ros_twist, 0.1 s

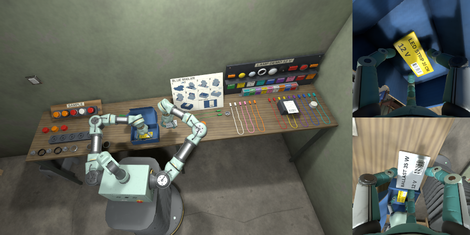R 477 -213 991, 0 -1 -100, -99 15 0, 61, tips 0 -40 146, 35 19 146, -31 18 146. L 442 -3 876, 0 0 -100, 99 12 0, 76, tips 0 46 146, 40 -23 147, -39 -23 147. Base. Camera -275 -429 2238, 54 11 -83, 5 -99 -10

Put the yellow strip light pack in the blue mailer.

right_twist: {linear: {x: 0.000, y: 0.000, z: 0.000}, angular: {x: 0.00, y: 0.00, z: 0.00}}
right_gripper: {position: 0.046}
right_thumb: {thumb_x: 0.000, thumb_y: 0.000, thumb_z: 0.000}
right_index: {index_x: 0.000, index_y: 0.000, index_z: 0.000}
right_middle: {middle_x: 0.000, middle_y: 0.000, middle_z: 0.000}
left_twist: {linear: {x: 0.004, y: 0.010, z: 0.170}, angular: {x: 0.00, y: 0.00, z: 0.00}}
left_gripper: {position: 0.076}
left_thumb: {thumb_x: 0.000, thumb_y: 0.000, thumb_z: 0.000}
left_index: {index_x: 0.000, index_y: 0.000, index_z: 0.000}
left_middle: {middle_x: 0.000, middle_y: 0.000, middle_z: 0.000}
cmd_vel: {linear: {x: 0.000, y: 0.000}, angular: {z: 0.00}}
